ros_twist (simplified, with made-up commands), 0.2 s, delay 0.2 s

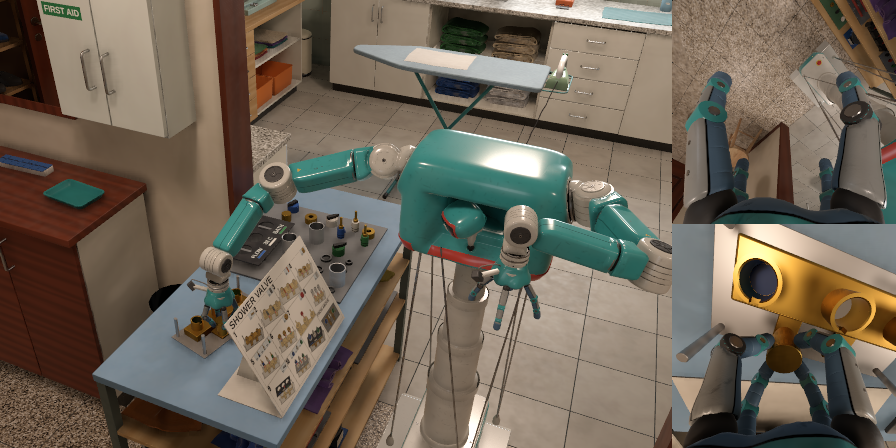R 406 -622 59, 1 0 -100, -76 65 -1, 32, tips 0 -23 123, 23 0 123, 0 22 123, -22 0 123. L 396 140 391, 0 0 -100, 0 -100 0, 126, tips 0 73 123, 73 0 123, 0 -73 123, -73 0 123. Base. Camera 1588 227 1348, -77 -32 -55, -40 92 2

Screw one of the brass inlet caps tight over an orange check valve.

right_twist: {linear: {x: 0.000, y: 0.000, z: 0.000}, angular: {x: 0.04, y: -0.01, z: -2.05}}
right_gripper: {position: 0.015}
right_thumb: {thumb_x: 0.000, thumb_y: -0.019, thumb_z: 0.015}
right_index: {index_x: 0.027, index_y: 0.000, index_z: 0.021}
right_middle: {middle_x: 0.000, middle_y: 0.028, middle_z: 0.022}
right_ring: {ring_x: -0.027, ring_y: 0.000, ring_z: 0.023}
left_twist: {linear: {x: 0.000, y: 0.000, z: 0.000}, angular: {x: 0.00, y: 0.00, z: 0.00}}
left_gripper: {position: 0.126}
left_thumb: {thumb_x: 0.000, thumb_y: 0.000, thumb_z: 0.000}
left_index: {index_x: 0.000, index_y: 0.000, index_z: 0.000}
left_middle: {middle_x: 0.000, middle_y: 0.000, middle_z: 0.000}
left_ring: {ring_x: 0.000, ring_y: 0.000, ring_z: 0.000}
cmd_vel: {linear: {x: 0.000, y: 0.000}, angular: {z: 0.00}}
